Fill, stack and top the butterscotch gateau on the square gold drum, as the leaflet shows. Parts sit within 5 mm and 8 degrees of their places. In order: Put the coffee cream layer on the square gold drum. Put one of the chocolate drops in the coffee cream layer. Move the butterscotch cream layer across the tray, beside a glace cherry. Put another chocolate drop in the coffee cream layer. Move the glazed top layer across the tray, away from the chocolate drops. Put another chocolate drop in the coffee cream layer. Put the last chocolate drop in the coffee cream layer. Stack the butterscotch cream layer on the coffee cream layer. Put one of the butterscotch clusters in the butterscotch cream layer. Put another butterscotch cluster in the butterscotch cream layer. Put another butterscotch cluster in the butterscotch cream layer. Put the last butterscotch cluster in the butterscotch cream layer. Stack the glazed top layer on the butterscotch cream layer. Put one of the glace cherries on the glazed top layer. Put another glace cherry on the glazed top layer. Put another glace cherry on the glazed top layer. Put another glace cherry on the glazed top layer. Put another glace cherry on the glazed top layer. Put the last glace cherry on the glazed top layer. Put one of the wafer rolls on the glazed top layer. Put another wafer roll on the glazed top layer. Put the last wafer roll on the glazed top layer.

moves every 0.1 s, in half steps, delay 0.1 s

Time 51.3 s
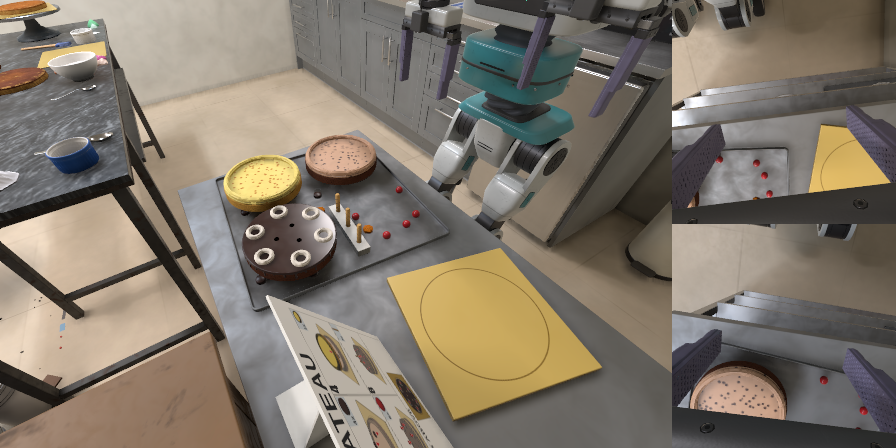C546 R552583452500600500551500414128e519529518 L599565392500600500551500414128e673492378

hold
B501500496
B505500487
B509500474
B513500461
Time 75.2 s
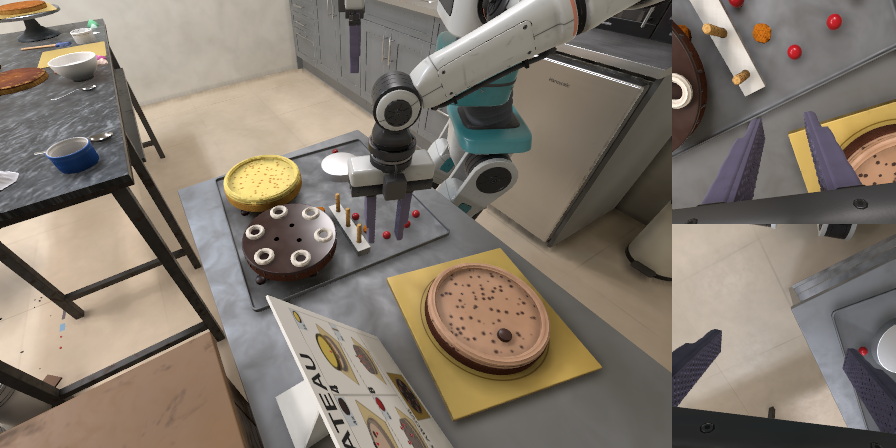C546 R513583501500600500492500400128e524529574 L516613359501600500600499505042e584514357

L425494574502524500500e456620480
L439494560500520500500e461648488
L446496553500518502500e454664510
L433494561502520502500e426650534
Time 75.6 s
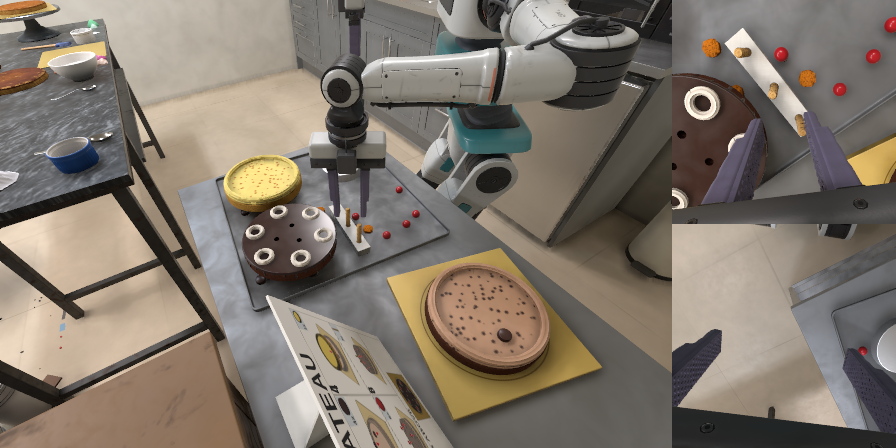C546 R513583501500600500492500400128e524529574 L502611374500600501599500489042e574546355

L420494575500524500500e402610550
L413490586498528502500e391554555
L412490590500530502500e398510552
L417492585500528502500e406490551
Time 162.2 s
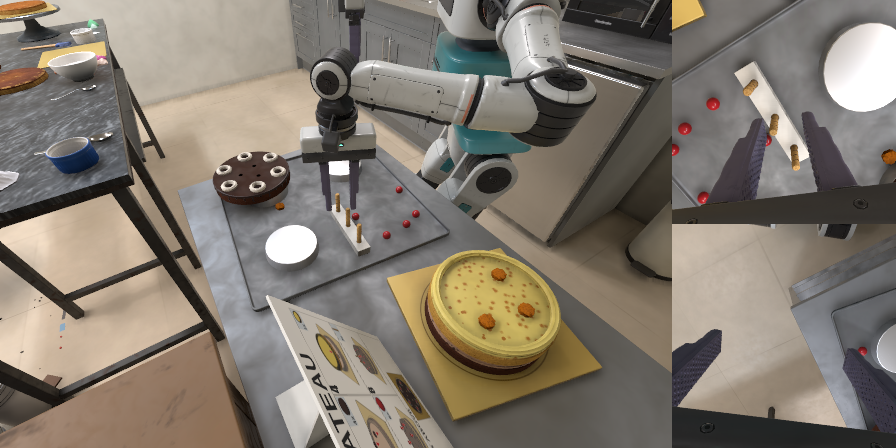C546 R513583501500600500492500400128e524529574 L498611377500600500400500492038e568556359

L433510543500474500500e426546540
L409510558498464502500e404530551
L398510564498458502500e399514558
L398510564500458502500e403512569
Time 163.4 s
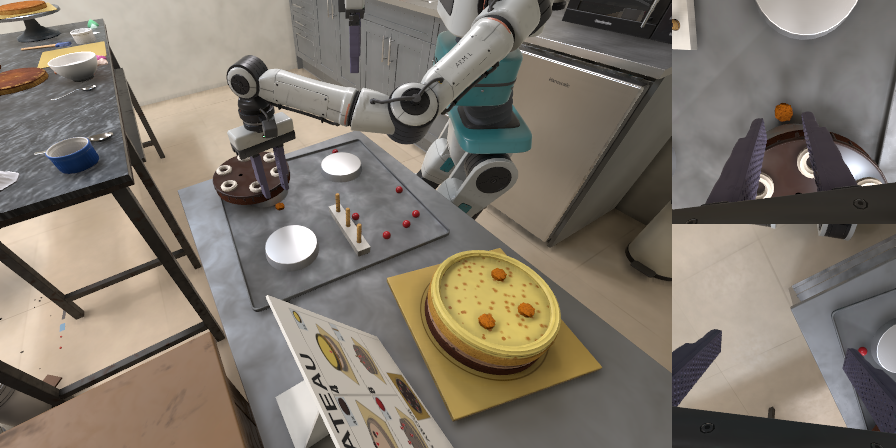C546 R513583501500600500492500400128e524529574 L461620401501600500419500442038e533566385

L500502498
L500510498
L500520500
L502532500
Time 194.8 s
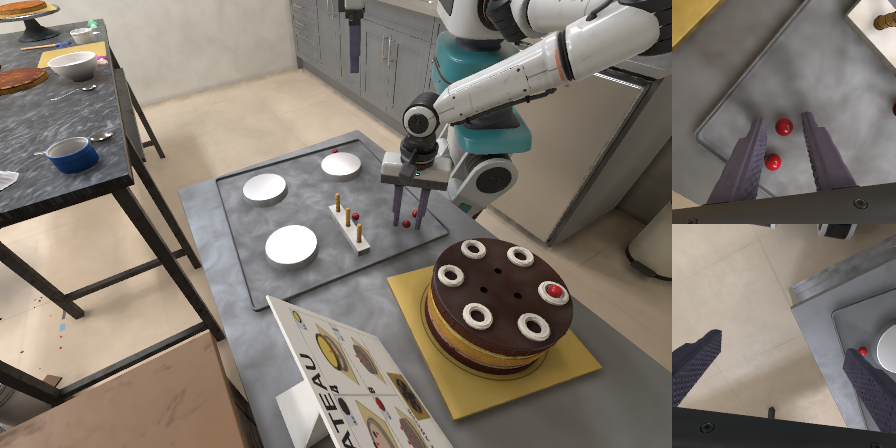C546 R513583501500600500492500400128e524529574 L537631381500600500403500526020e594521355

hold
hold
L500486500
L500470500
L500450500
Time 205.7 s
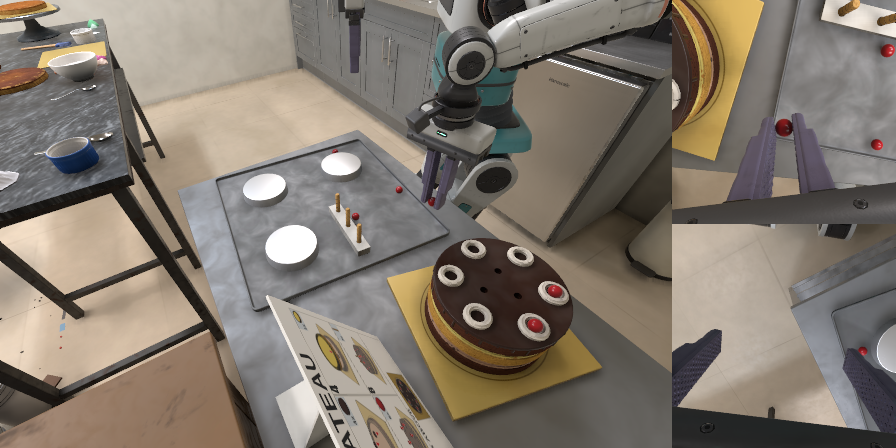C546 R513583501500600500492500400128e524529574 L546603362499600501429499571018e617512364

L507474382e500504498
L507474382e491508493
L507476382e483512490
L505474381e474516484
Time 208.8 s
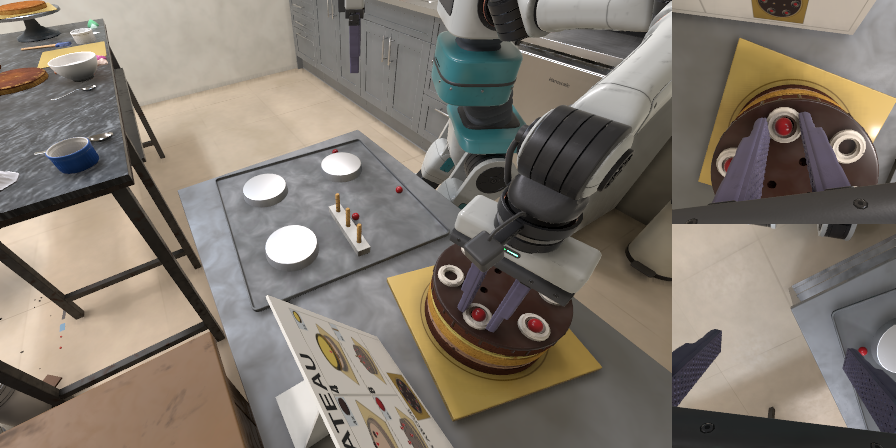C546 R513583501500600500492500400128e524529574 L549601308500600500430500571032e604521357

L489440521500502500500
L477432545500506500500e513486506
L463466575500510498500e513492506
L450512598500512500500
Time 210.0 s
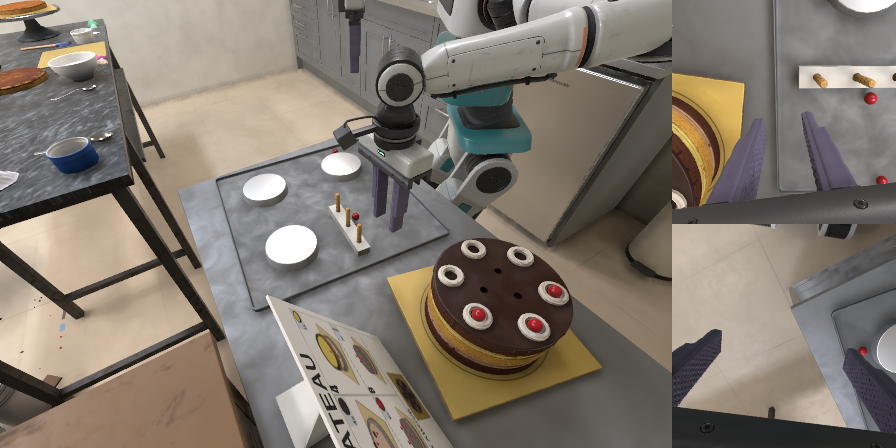C546 R513583501500600500492500400128e524529574 L519610366501600500449501586038e591526354

L449542602500512502500
L454538592502510502500
L466528568502508500500
L478518543500506500500
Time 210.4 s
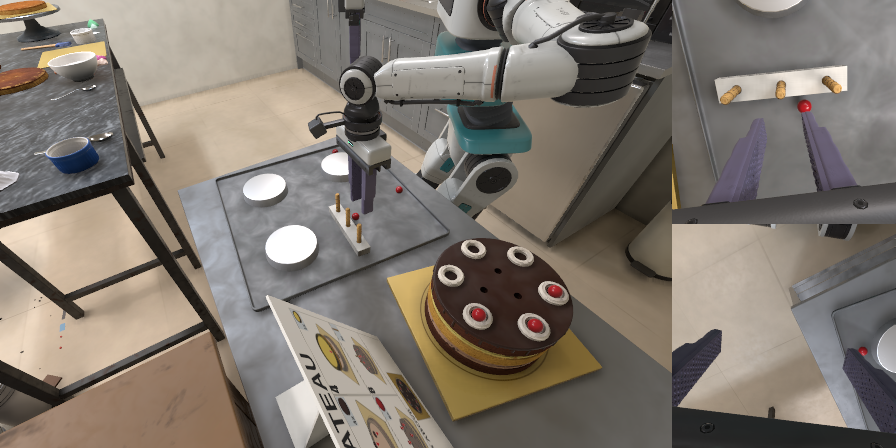C546 R513583501500600500492500400128e524529574 L510618386501600500456501590038e576538354

L489508521
hold
hold
hold
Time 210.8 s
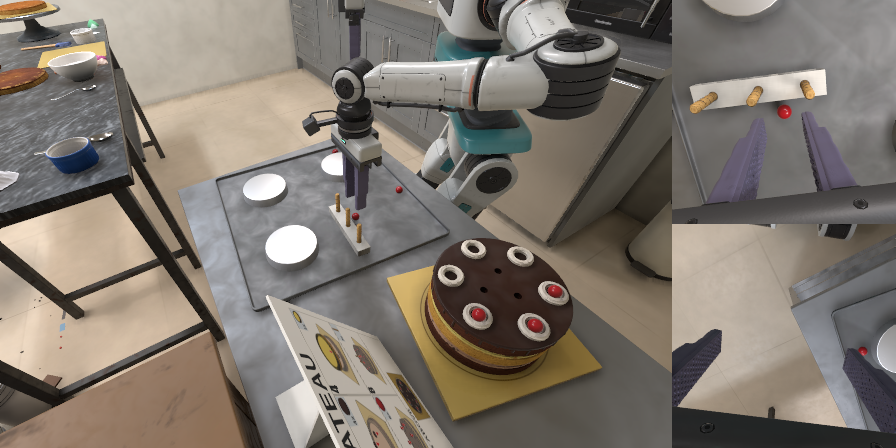C546 R513583501500600500492500400128e524529574 L508619388500600499457501590038e574540355

L500510500502500500500
L500522500
L500534498
L500540498500500502500
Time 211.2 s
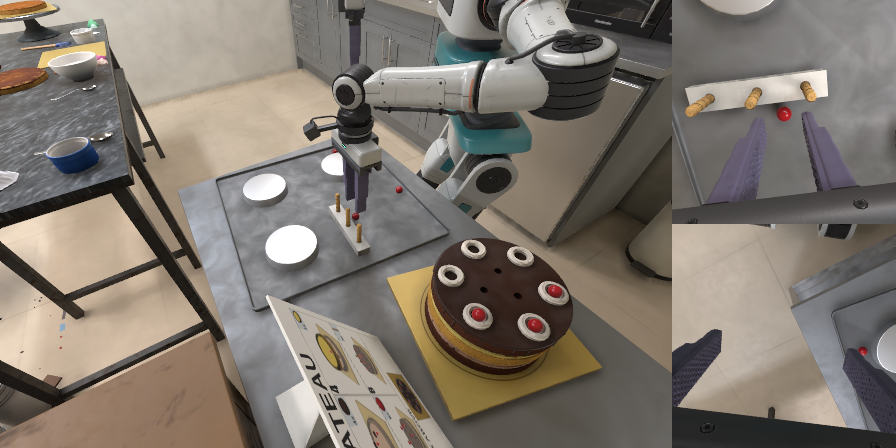C546 R513583501500600500492500400128e524529574 L508625388500600500457500590038e574541355

L500536500
L502528502
L500522502
L500518500
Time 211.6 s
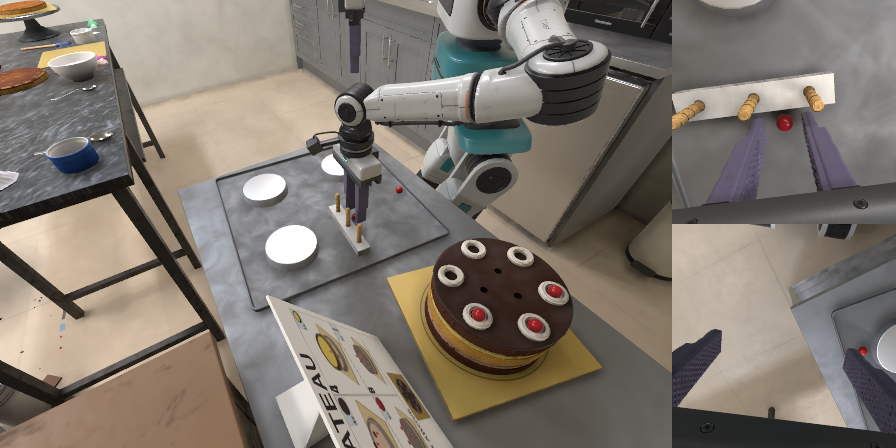C546 R513583501500600500492500400128e524529574 L508630388500600500457500590038e573543355

L500512498
hold
hold
L500498500502500500479
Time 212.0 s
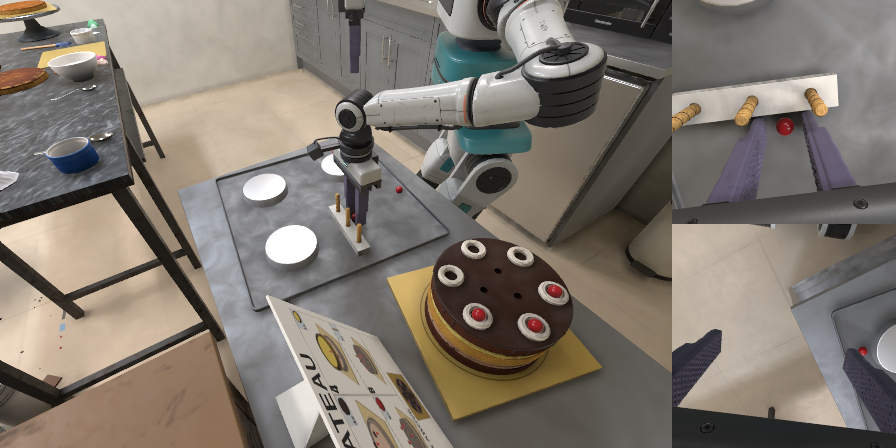C546 R513583501500600500492500400128e524529574 L508632388500600500457500590038e573543355

hold
L500500500500500500500
hold
hold
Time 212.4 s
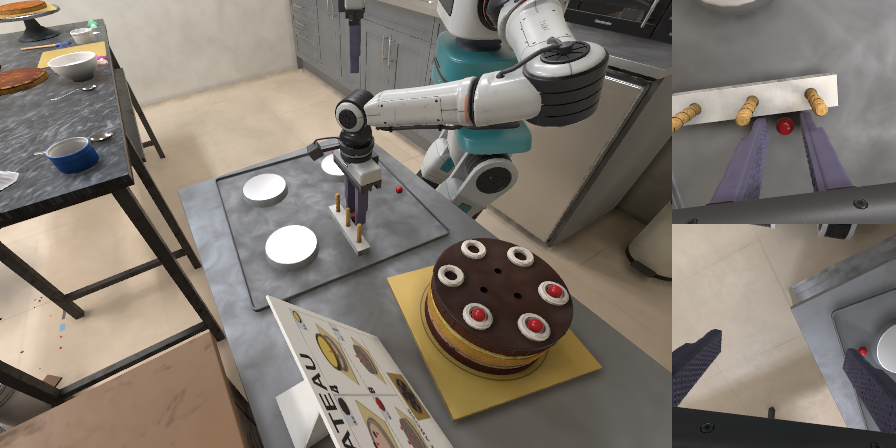C546 R513583501500600500492500400128e524529574 L508632388499600501457499590018e573543355

hold
L500500500500500500497
hold
L498500500500500500496
L500500500500500500509
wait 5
L500488500
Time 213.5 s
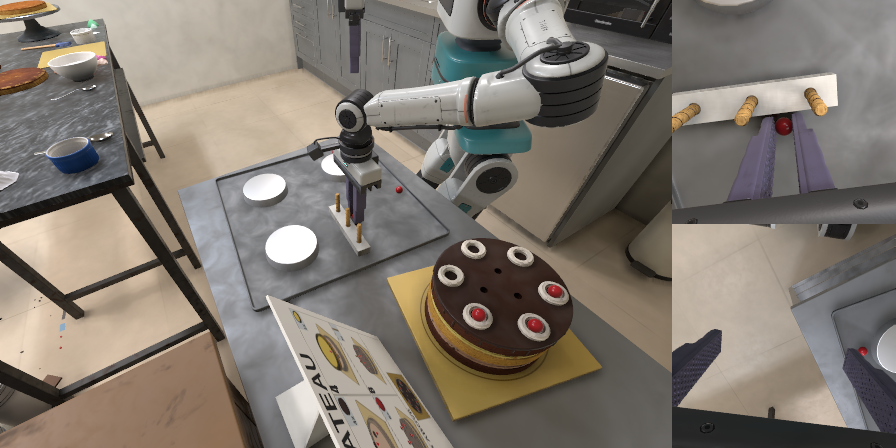C546 R513583501500600500492500400128e524529574 L508632388500600501457499590018e573543355

L498476500
L498458500
L500448500
L502456500
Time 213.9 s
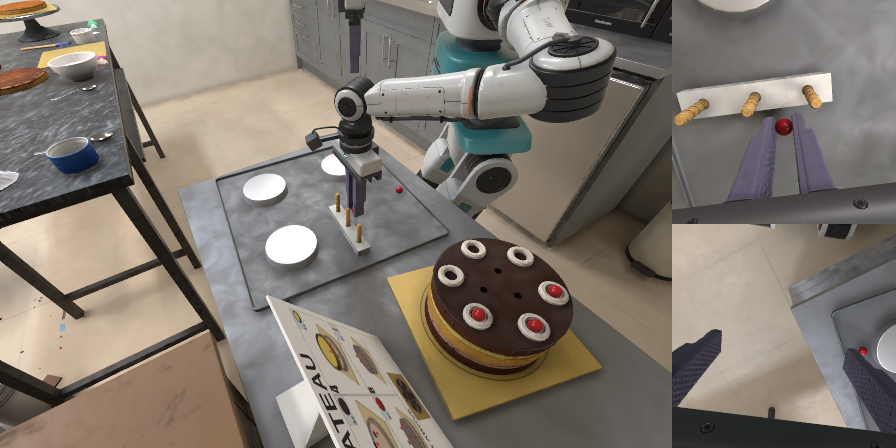C546 R513583501500600500492500400128e524529574 L508622388499600501457499590018e575540355

L500470500
L500486500
hold
hold
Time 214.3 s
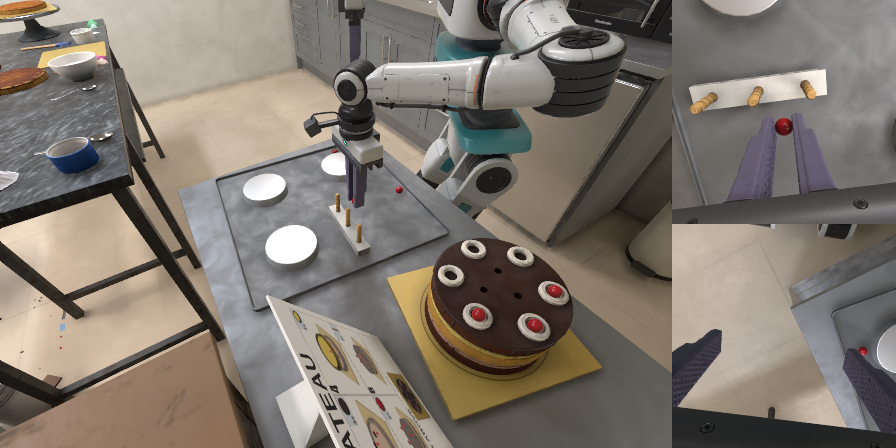C546 R513583501500600500492500400128e524529574 L508619388500600501457499590018e575539355

L511494492
L529488478
L555478457
L576468438e589430501
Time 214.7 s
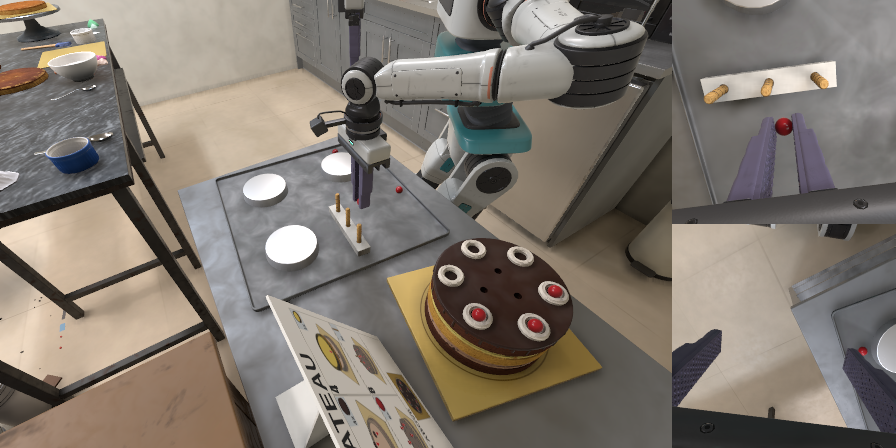C546 R513583501500600500492500400128e524529574 L515616383499600501457499590018e583532354

L589462430
L593460427
L596460425
L594460425
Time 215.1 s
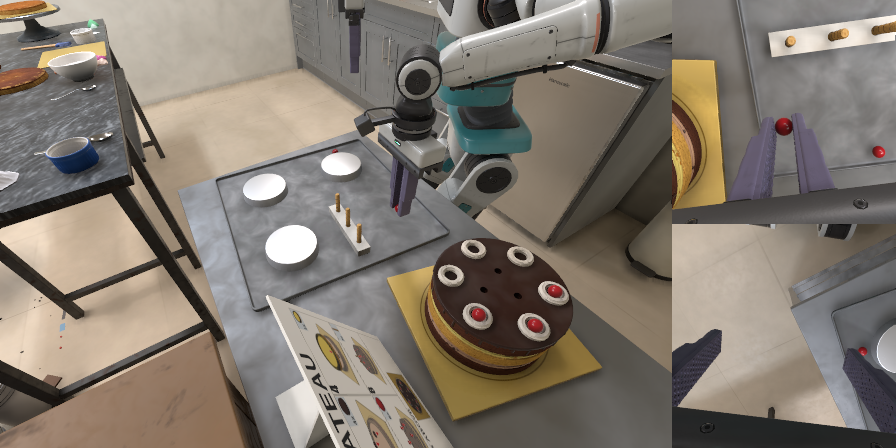C546 R513583501500600500492500400128e524529574 L535608366499600501457499590018e607515359

L594460423498500498500e588460545
L594460423e582474546
L594460423e574484545
L596462425
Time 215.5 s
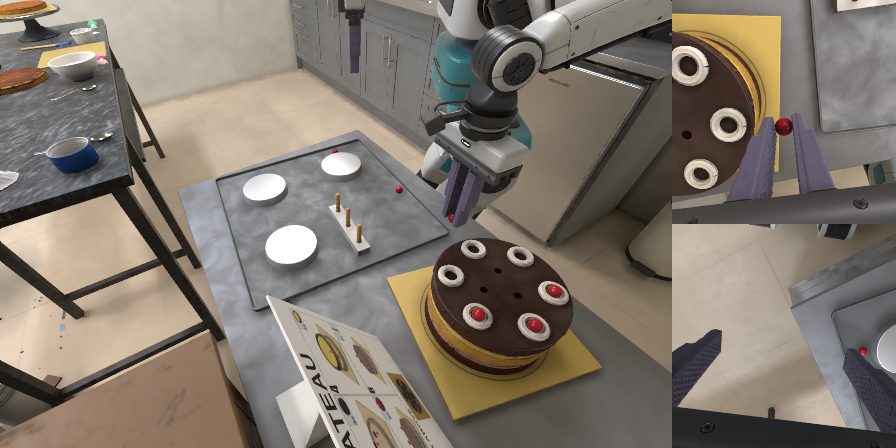C546 R513583501500600500492500400128e524529574 L559597347499600501457499590018e626509369

L591468428
L582478433
L555498455
L527516478
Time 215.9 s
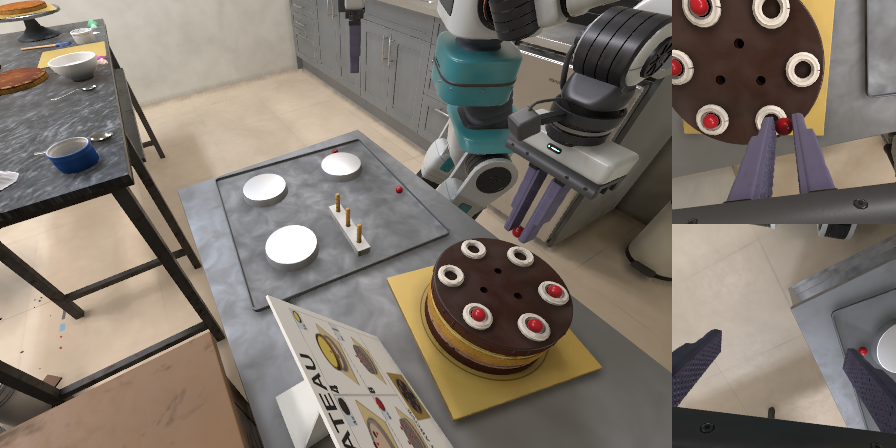C546 R513583501500600500492500400128e524529574 L574594336499600501457499590018e634508376

L509514491
hold
hold
L498510500
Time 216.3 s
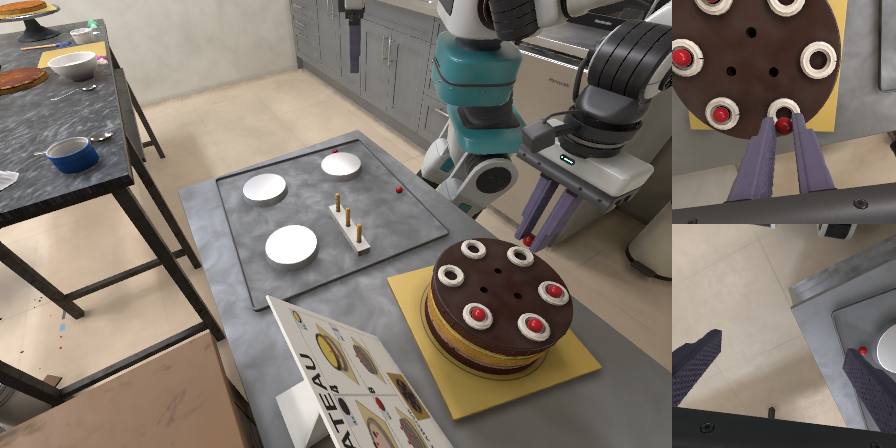C546 R513583501500600500492500400128e524529574 L575596334500600500457500590018e634508376

L498522500
L500526500
L500524502
L500522502e503512496
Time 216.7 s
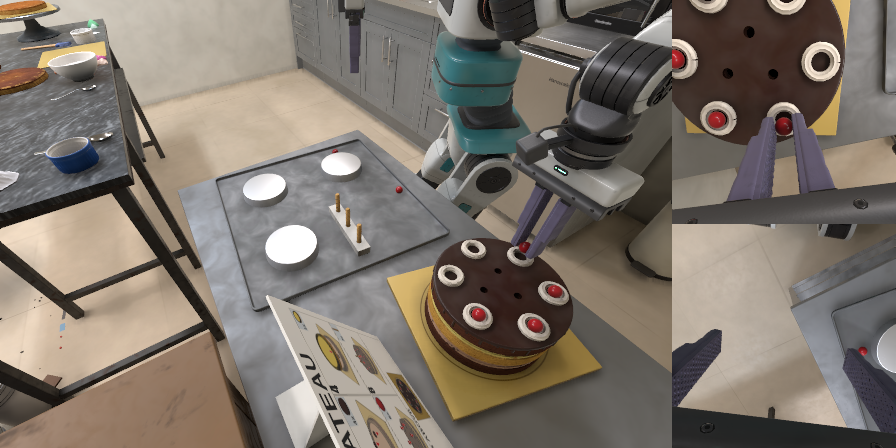C546 R513583501500600500492500400128e524529574 L575601335500600500457500590018e634510374

L500516500500500500514
L500510500500500500500
hold
hold
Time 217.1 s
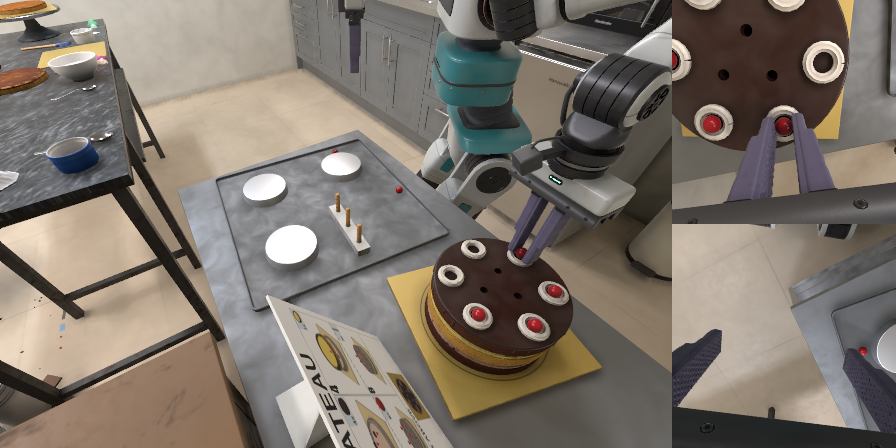C546 R513583501500600500492500400128e524529574 L575603335500600500457500590018e634511374

hold
hold
hold
hold
L500484500
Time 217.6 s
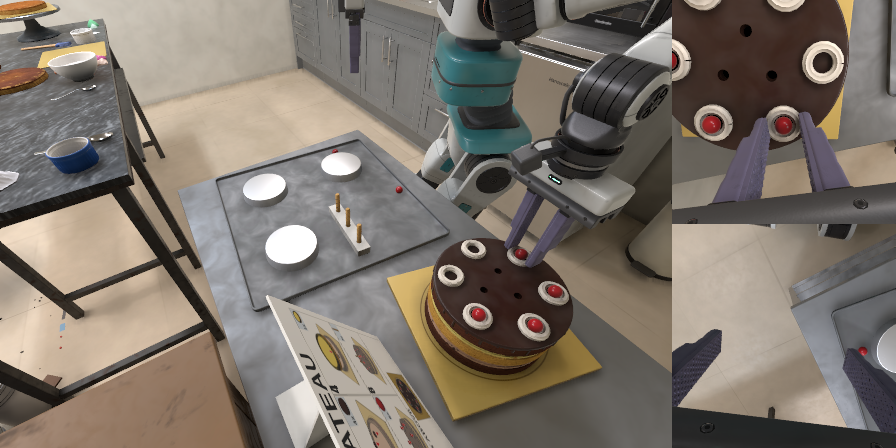C546 R513583501500600500492500400128e524529574 L575603335500600500457500590032e634511374

L497468504500500500506
L488460527
L474462553500500498500
L462490579503500496500
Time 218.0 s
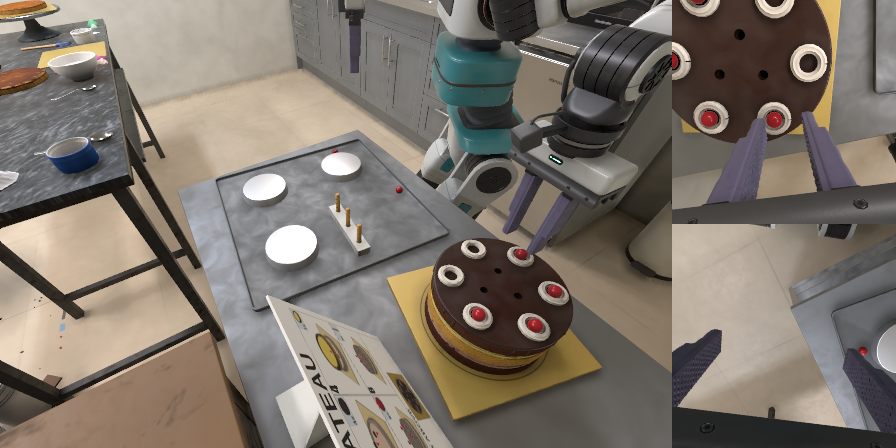C546 R513583501500600500492500400128e524529574 L572595340500600500457500590038e634507376

L454522596503500496500e480494487
L451536602503500496500e471500478
L451536602503500496500e460504470
L451536602505500497500
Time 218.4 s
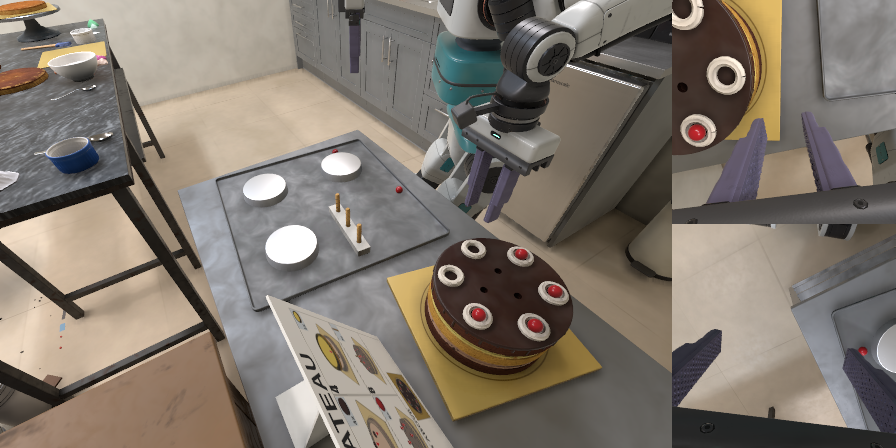C546 R513583501500600500492500400128e524529574 L561602363504600501457501590038e628506372

L451536602505500497500
L451536602503500496500
L451536602503500496500
L451536602505500497500e402560450
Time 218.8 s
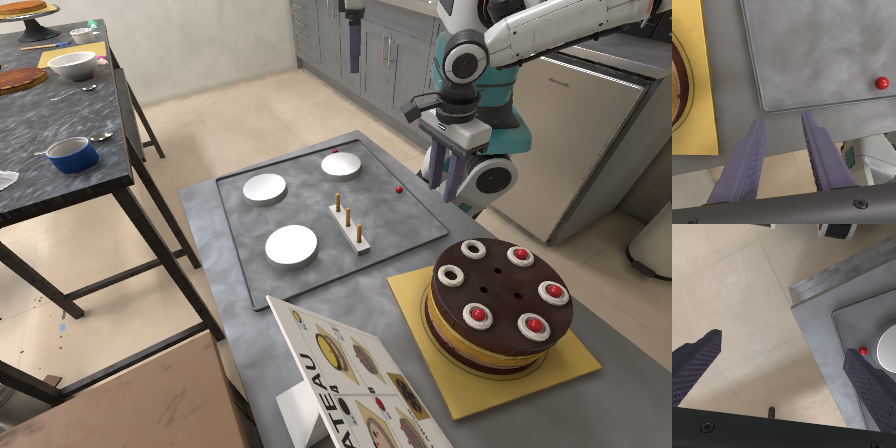C546 R513583501500600500492500400128e524529574 L550610386507600503458501591038e610511361

L451534600505500497500e397578455
L454532594
L459530585502498498500
L471522562502498498500
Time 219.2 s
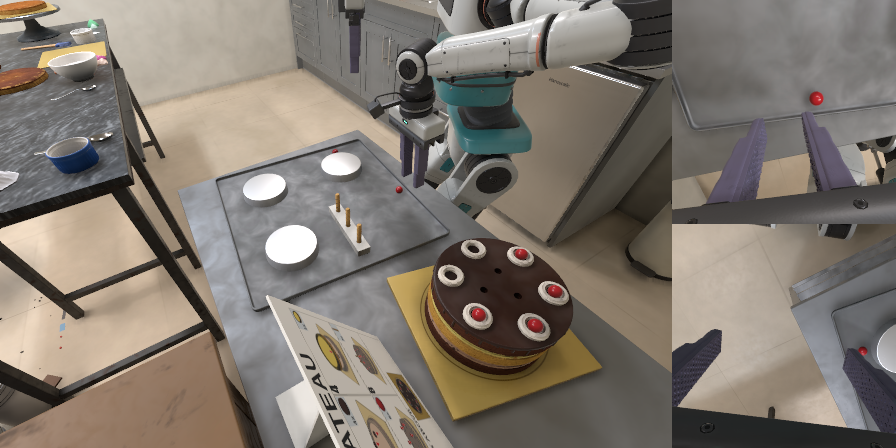C546 R513583501500600500492500400128e524529574 L540617407510599505457500590038e586530354

L482512538
L491504517
L497502506
hold
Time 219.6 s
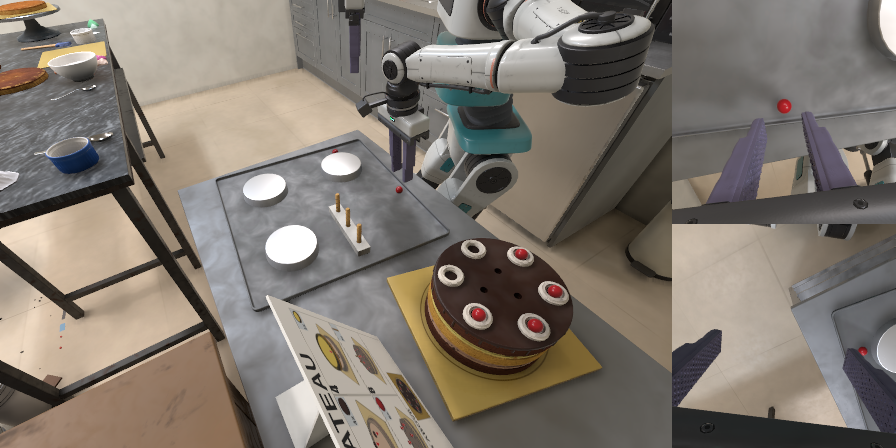C546 R513583501500600500492500400128e524529574 L538619412510599505457500590038e580536354

hold
L500508498
L500520500500502498500
L500532500
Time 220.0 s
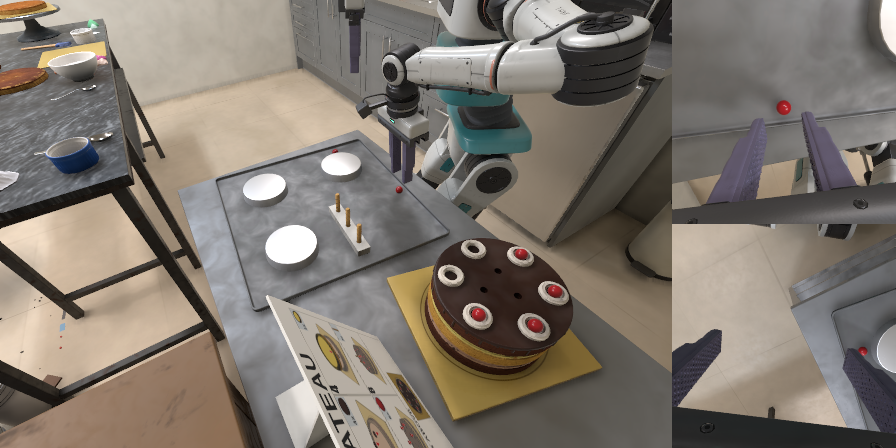C546 R513583501500600500492500400128e524529574 L538621412511599505458500591038e579536354

L500538500
L500536500
L500530500
L500522502
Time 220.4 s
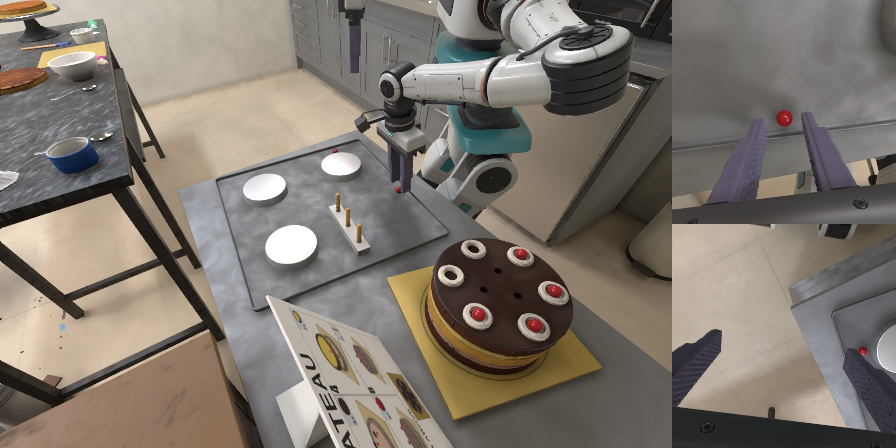C546 R513583501500600500492500400128e524529574 L538629412511599505458500591038e577539354

L500518500
L500510500
hold
L500500500
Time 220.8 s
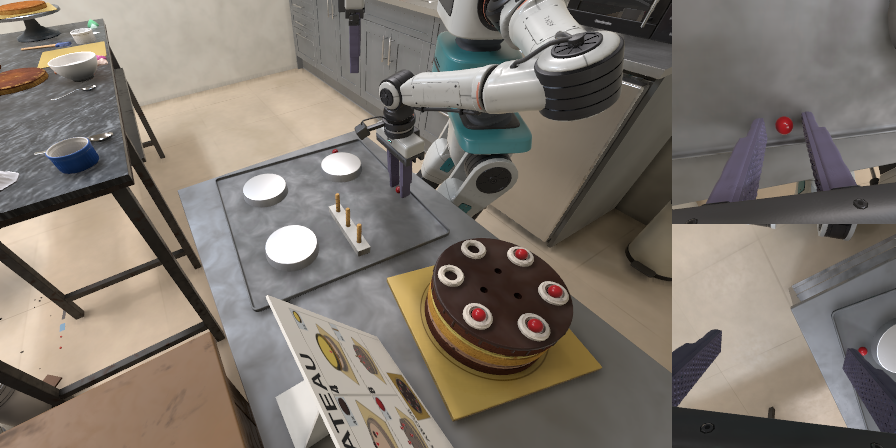C546 R513583501500600500492500400128e524529574 L538631412511599505458500591038e577540354

L500500500500500500479
hold
hold
hold
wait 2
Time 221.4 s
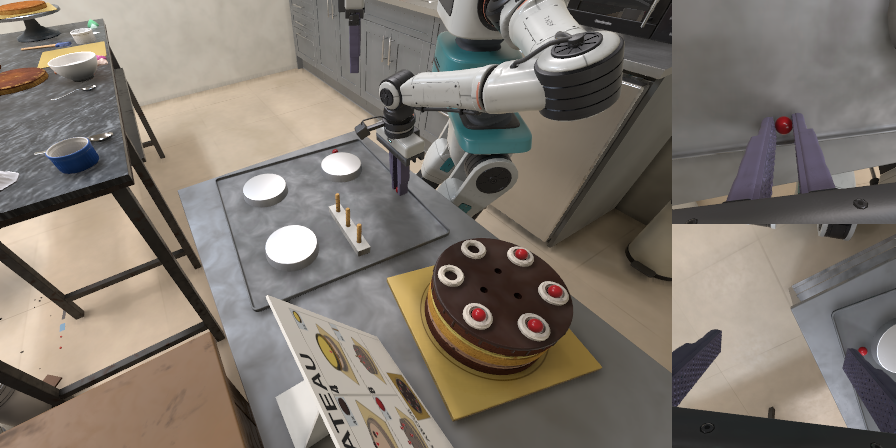C546 R513583501500600500492500400128e524529574 L538631412511599505458500591018e577540354

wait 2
L500490500
L500476500
L500458500
L500448500
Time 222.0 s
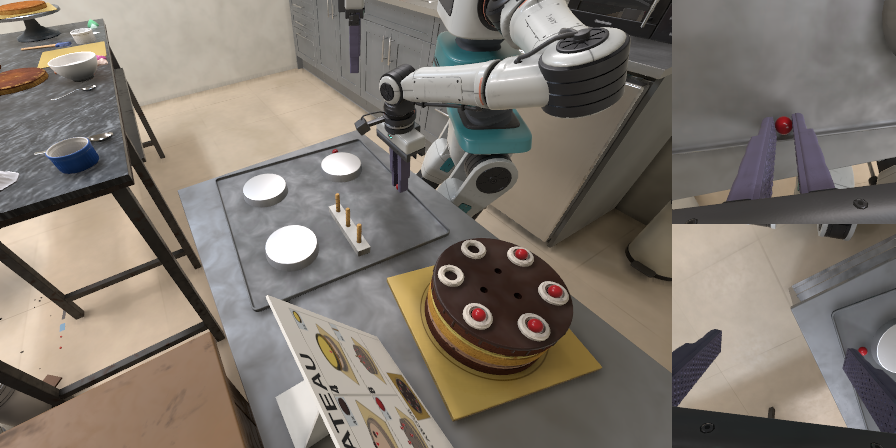C546 R513583501500600500492500400128e524529574 L538626412511599505458500591018e578538354

L500456500
L502470500
L500486500
hold
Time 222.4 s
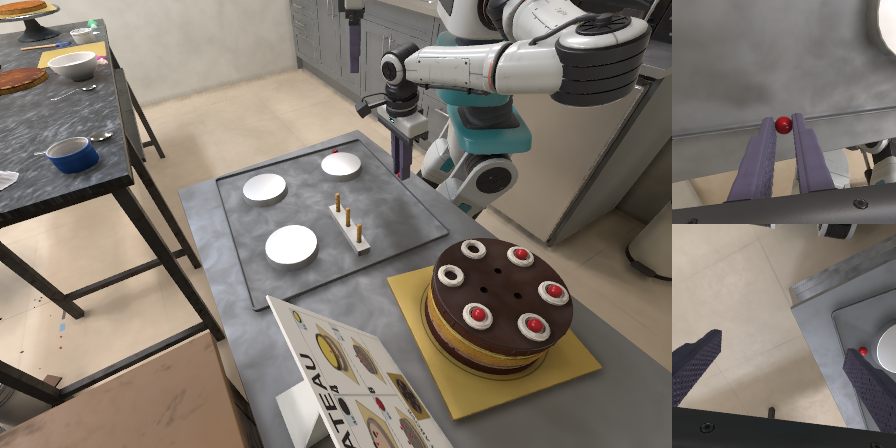C546 R513583501500600500492500400128e524529574 L538619412511599505458500591018e580536354

hold
hold
L504496488
L508490471
L514482445
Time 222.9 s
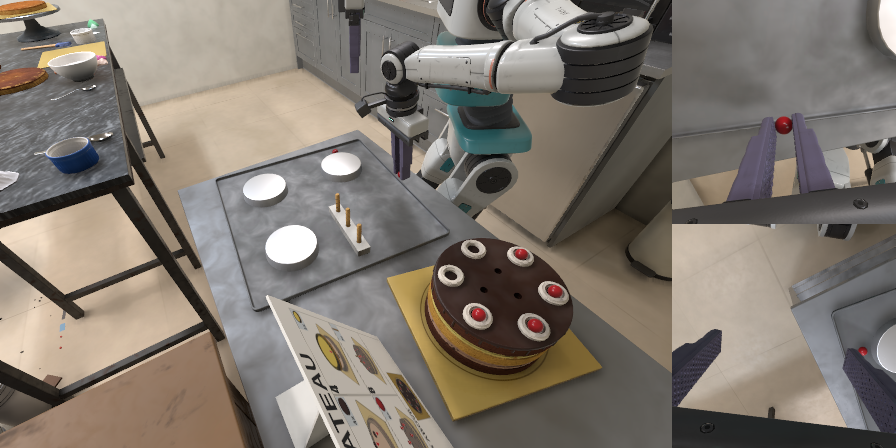C546 R513583501500600500492500400128e524529574 L538618410511599506458500591018e583533354

L521476422
L526470407e587432515
L527468399e588442521
L527468395
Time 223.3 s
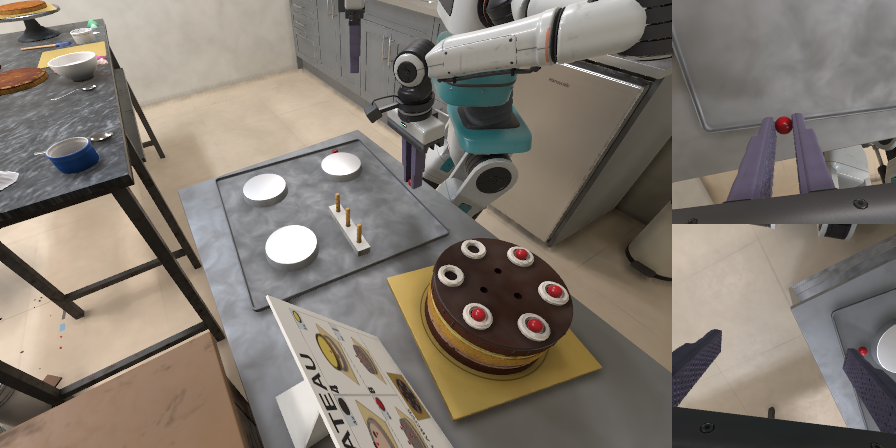C546 R513583501500600500492500400128e524529574 L544612389511599506458499591018e601518357

L529466395
L527466395
L527466395
L529466395e534488517
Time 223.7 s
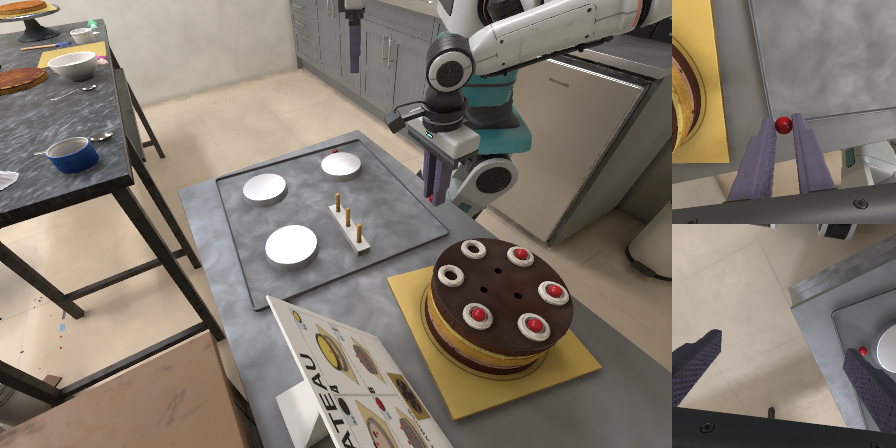C546 R513583501500600500492500400128e524529574 L549605368511599506457499591018e613510362

L527468397e527500510
L526470403
L522474414498500500500
L517482440
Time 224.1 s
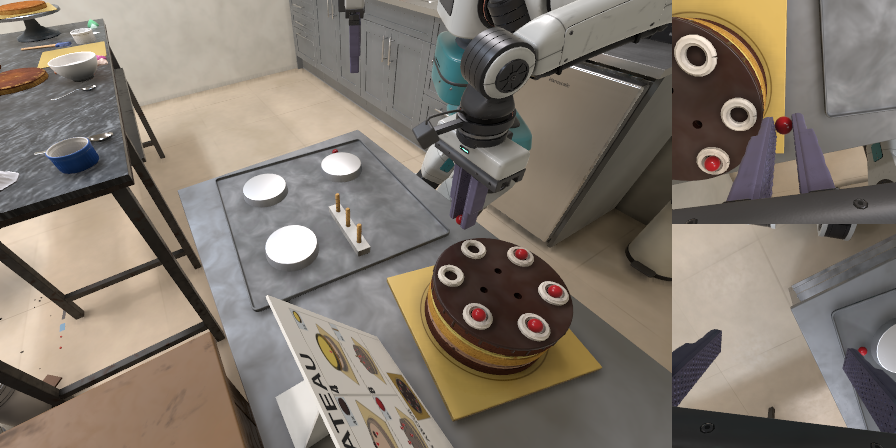C546 R513583501500600500492500400128e524529574 L556597344510599506457499590018e617510364

L511488463
L505494482
hold
hold
